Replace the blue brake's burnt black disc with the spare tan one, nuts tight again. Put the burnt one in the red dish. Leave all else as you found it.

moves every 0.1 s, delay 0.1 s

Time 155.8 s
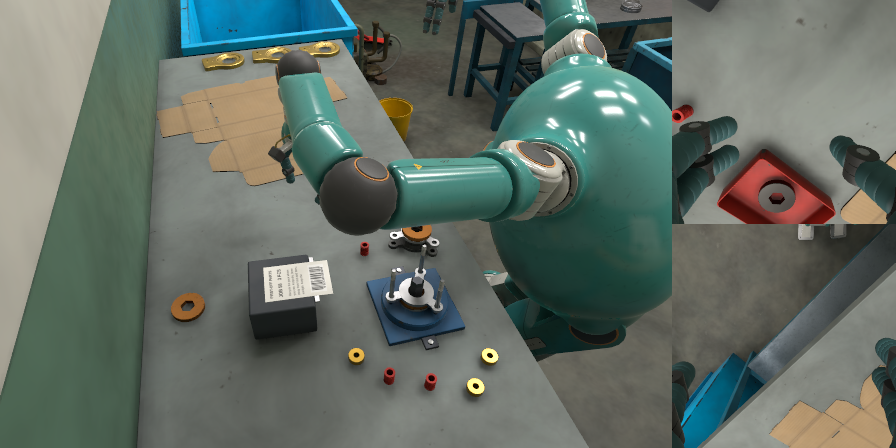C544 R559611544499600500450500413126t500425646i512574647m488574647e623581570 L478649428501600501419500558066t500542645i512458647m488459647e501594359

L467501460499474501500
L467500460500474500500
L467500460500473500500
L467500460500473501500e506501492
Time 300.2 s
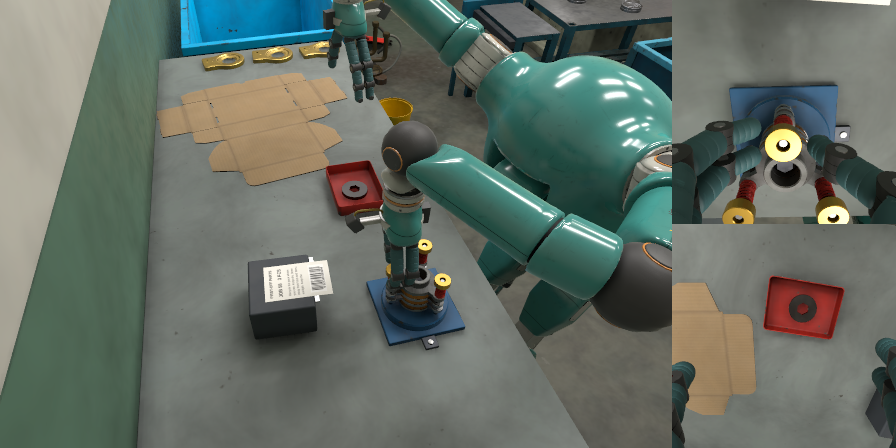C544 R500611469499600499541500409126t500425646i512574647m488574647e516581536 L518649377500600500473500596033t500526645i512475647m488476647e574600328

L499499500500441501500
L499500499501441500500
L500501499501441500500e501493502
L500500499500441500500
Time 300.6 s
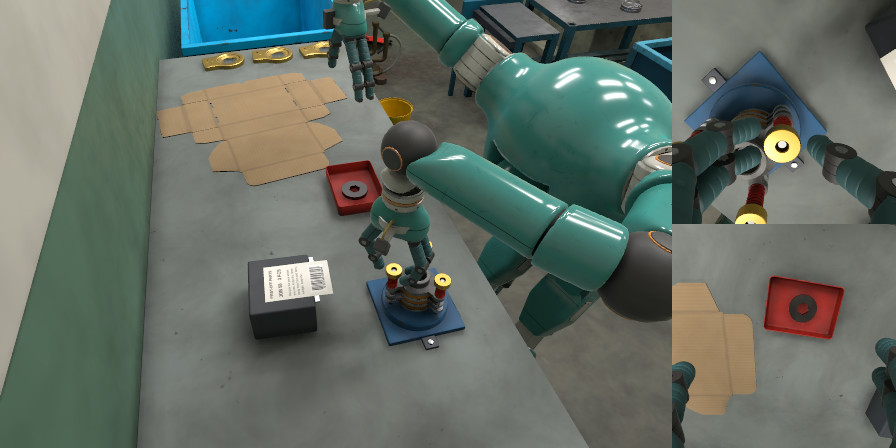C544 R500611469499600499541500409126t500425646i512574647m488574647e516582536 L518649377500600500408499538033t500526645i512475647m488476647e575597329

L500499499500441501500
L501500499501441501500e504491501
L501500499501441500500
L500500499501441500500
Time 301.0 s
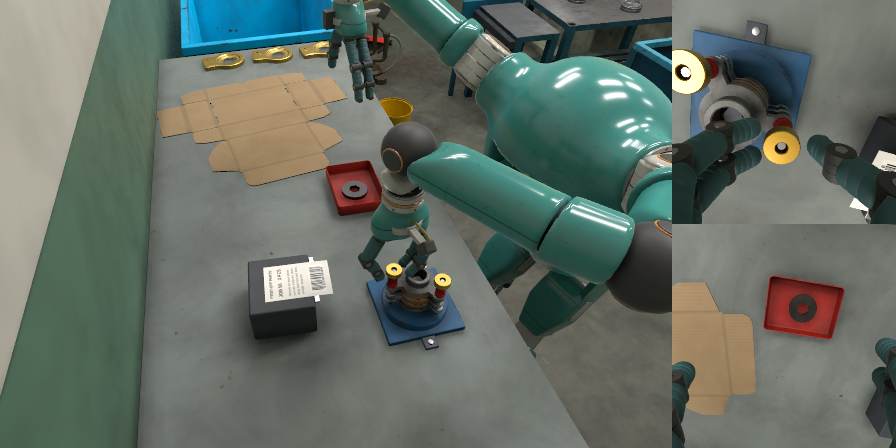C544 R500611469499600499541500409126t500425646i512574647m488574647e516582536 L518649377499600500412499452033t500526645i512475647m488476647e576593330

L500500500500441500500e503489503
L501500500500441500500t500496500i500505500m500504500
L501500500500441501500t500495500m500505500
L502501499501445501500i500506500m500505500
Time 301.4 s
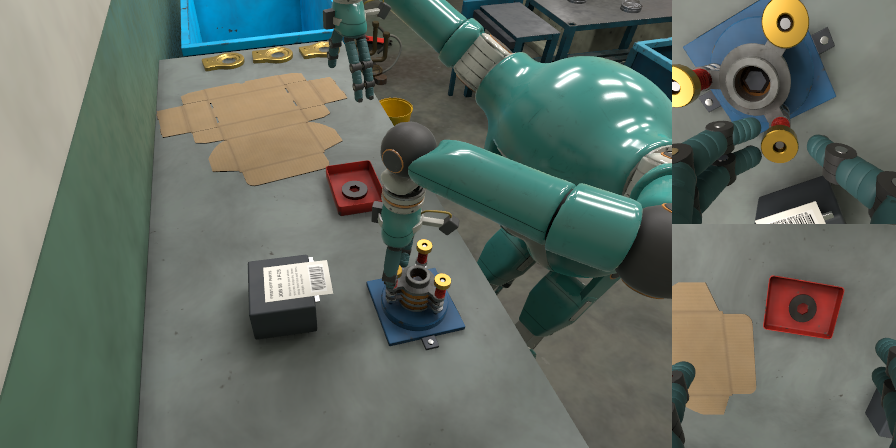C544 R500611469499600499541500409126t500425646i512574647m488574647e516581536 L518649376500600500483500401032t500525645i512476647m488476647e577589331

L501499500501466500500t500495500i500506500m500505500
L500500500500488500500t500495500i500505500m500501500
Lt500498500i500501499
Lt500496498i500505498m500505498
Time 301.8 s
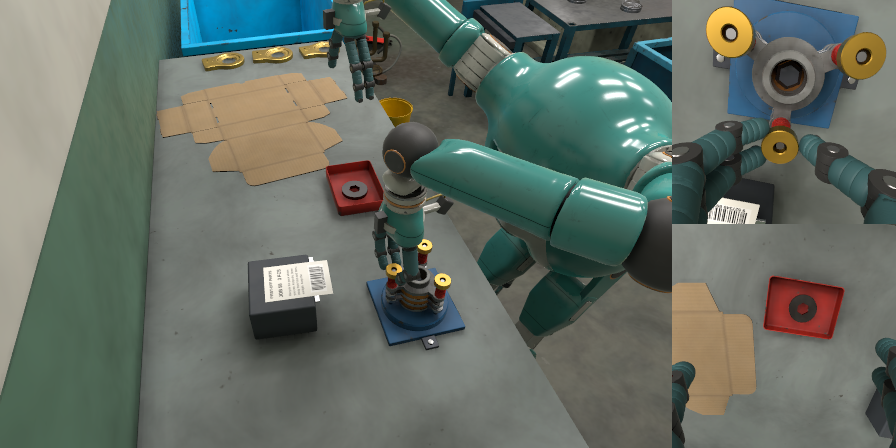C544 R500611469499600499541500409126t500425646i512574647m488574647e516581536 L518649376500600500535500406021t500519645i512482647m488480647e578587331

L500500499500505500500t500488495i500511496m500512496
L499500499500524500500t500480490i500518493m500518493
L499500499500544499500t500480491i500518493m500518493
L499499500500553499500t500482492m500516494e498505499
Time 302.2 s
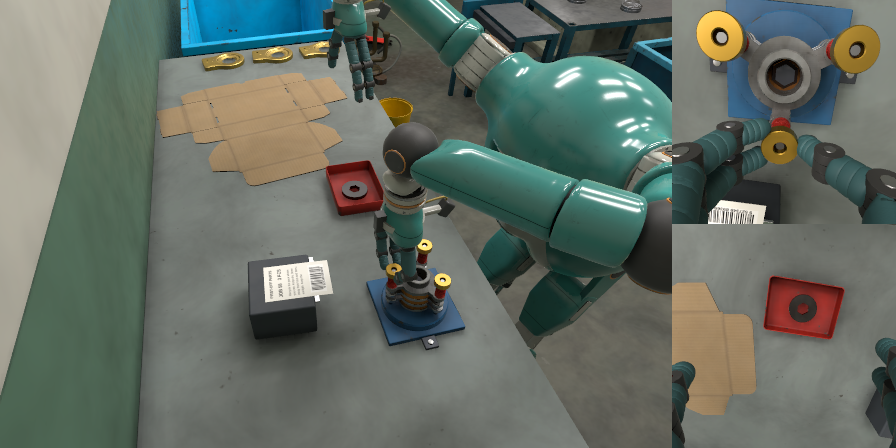C544 R500611469499600499541500409126t500425646i512574647m488574647e516581536 L518649376499600500520500402017t500517644i512483646m488482646e578588331

L499499500499555500500t500481492i500518493m500517494
L499499500499556500500t500487495i500513496m500513496
L499499501500556500500
L500500501500555499500
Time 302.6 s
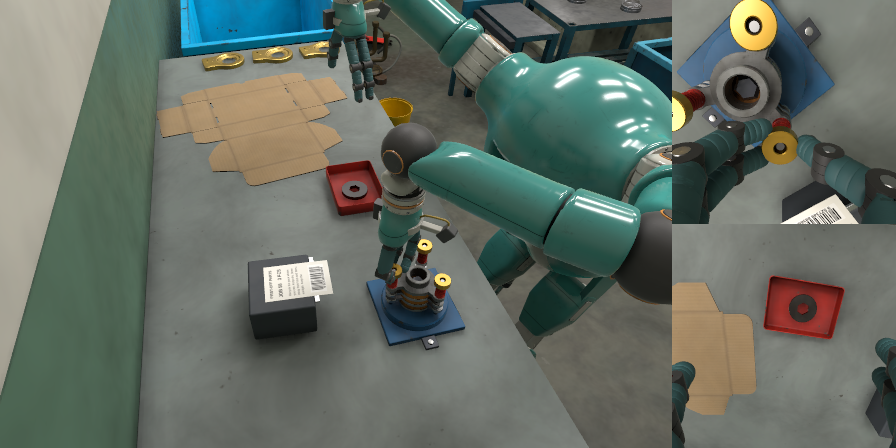C544 R500611469499600499541500409126t500425646i512574647m488574647e516582536 L518649376500600500442500419017t500517644i512484646m488482646e576592330

L500500501499555499500t500486494
L500500501499556500500e499504499
L500500501500556500500m500512496
L501500501500555499500
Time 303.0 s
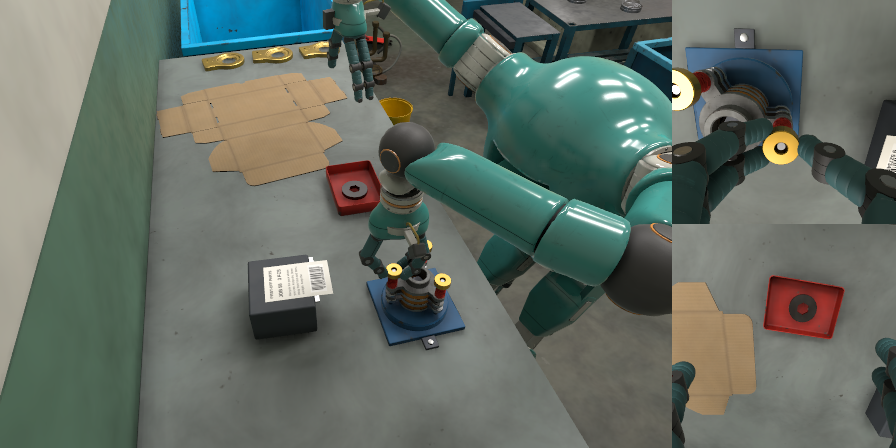C544 R500611469499600499541500409126t500425646i512574647m488574647e516582536 L517649377500600500401500489017t500517645i512484647m488483646e575595329

L501500501500555499500t500485494
L501500501500556500500t500483493i500512495
L501500501499556500500t500485493m500511496e500505498
L502500500499555500500t500482492i500513494m500513495
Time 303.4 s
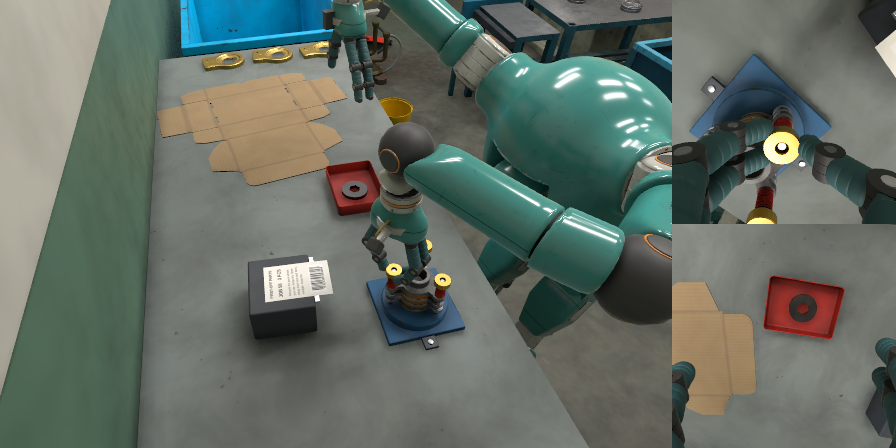C544 R500611469500600499541500409126t500425646i512574647m488574647e516582536 L517649377500600500426500567017t500518645i512484647m488483646e574599329

L502500500500555499500t500480491i500515494m500514494
L502500500500556499500t500478490i500517493m500516494
L502500500500556500500
L502499499499555500500e500504499
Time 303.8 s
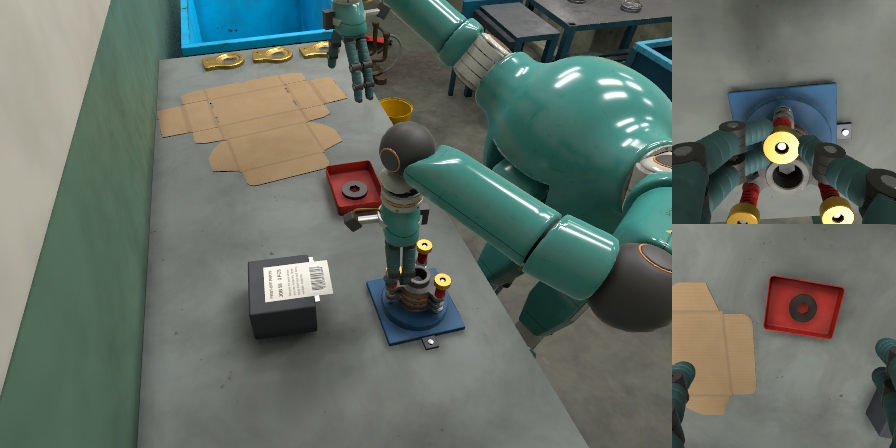C544 R500611469500600499541500409126t500425646i512574647m488574647e516581536 L518650377500600500501500600016t500517645i512484646m488483646e573602328

L502500499499555499500
L502500498499555499500
L502499498500555500500
L502500498500556500500e501504498
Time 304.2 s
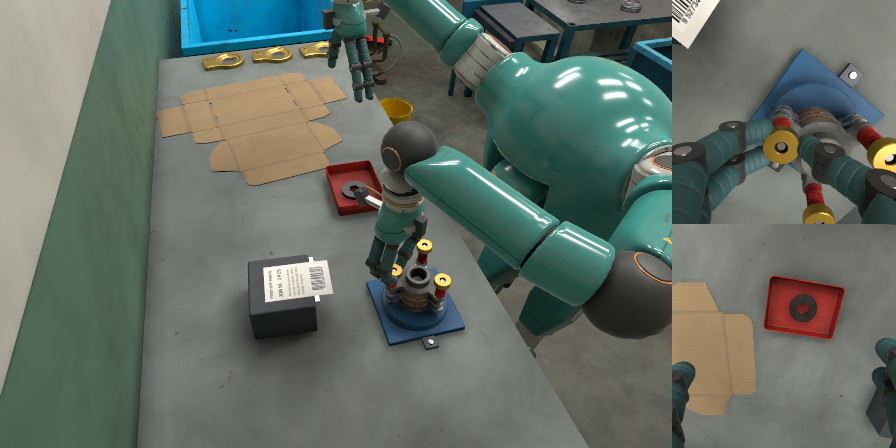C544 R500611469500600499541500409126t500425646i512574647m488574647e516581536 L518650377500600500575500566016t500517645i512484646m488483646e573604328

L501500498499556499500t500484493i500513495m500512495
L501499498499555499500t500495498i500505499m500504499
L500500497500547499500t500501500i500499500m500499500
L500500498500508500500t500503500i500498500m500498500
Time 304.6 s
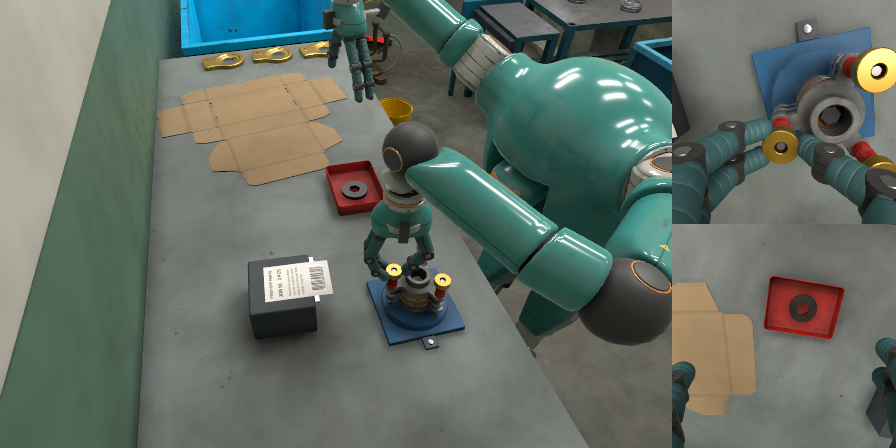C544 R500611469499600499541500409126t500425646i512574647m488574647e516582536 L519650377500600500599500488017t500517645i512483647m488483647e572607328

L500500499500466500500t500503500i500498499m500497500e503494499
L500500500500447500500t500504500i500497500m500496500
L500500501500443501500t500505500i500494499m500495499
L500500501500443501500m500496500
